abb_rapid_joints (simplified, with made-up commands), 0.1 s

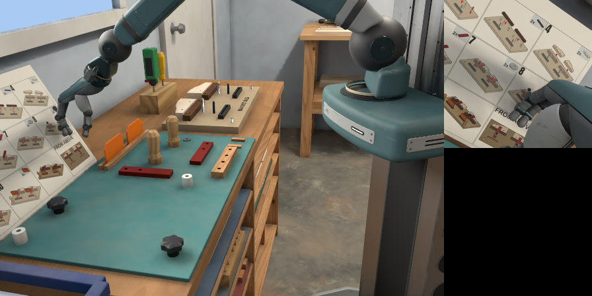R joints 22 48 80 13 17, 732 -241 919, 9 14 -99, 82 -58 -1, 38, tips 15 20 124, 24 73 126, 7 73 125. Torso joints 638. Base. Camera 612 814 1284, -21 -90 -39, -97 24 -3
MoveAbsJ [22.0,48.2,80.1,13.3,16.6], v10, fine, tool0;
g_MoveTo 37.9;
Set_thumb [15.0,20.2,124.1];
Set_index [23.6,72.7,125.8];
Set_middle [6.6,73.5,125.3];
Set_torso [637.5];
Set_base [0.0,0.0,0.0];

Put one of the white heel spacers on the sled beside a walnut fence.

MoveAbsJ [17.5,50.1,76.8,14.5,16.5], v300, fine, tool0;
g_MoveTo 37.6;
Set_thumb [14.6,20.6,124.5];
Set_index [23.6,72.9,125.9];
Set_middle [6.6,73.6,125.8];
